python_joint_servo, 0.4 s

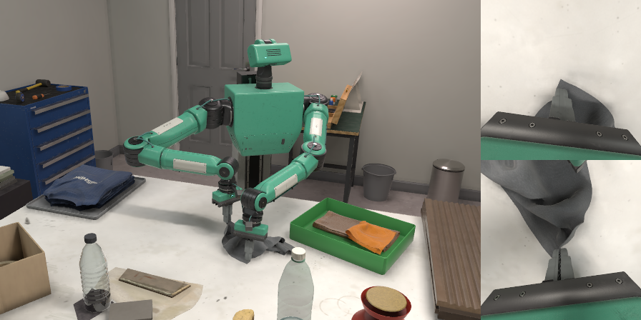R joints 69 58 -80 118 -103 88 35, 490 -269 876, -1 0 -100, 41 -91 -1, 2. L joints 74 -21 -89 36 -108 72 -155, 665 -233 815, 13 -11 -98, -56 -83 2, 0. Torso joints 624. Base. Camera 1968 -614 1687, -90 24 -35, 25 97 2
right.servo_j([1.201, 1.007, -1.400, 2.065, -1.804, 1.541, 0.618])
right.gripper.move(0.002)
left.servo_j([1.288, -0.358, -1.559, 0.635, -1.878, 1.255, -2.710])
left.gripper.move(0.000)
torso.move(0.624)
base.move(0.000, 0.000, 0.000)

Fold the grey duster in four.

right.gripper.move(0.004)
left.servo_j([1.293, -0.346, -1.559, 0.662, -1.877, 1.263, -2.697])
left.gripper.move(0.010)
